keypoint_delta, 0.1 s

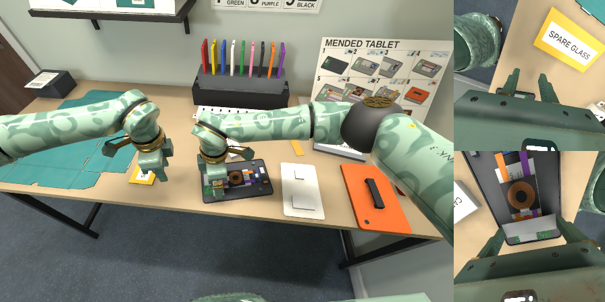R -31 512 300, 0 100 1, 15 1 -99, 103. L -177 464 299, 1 100 1, -14 -1 99, 40. Base. Head -4 52. Camera 535, 0 78 62, 100 0 0

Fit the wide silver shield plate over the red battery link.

R500500500499499508501499493 L500500500 E500500
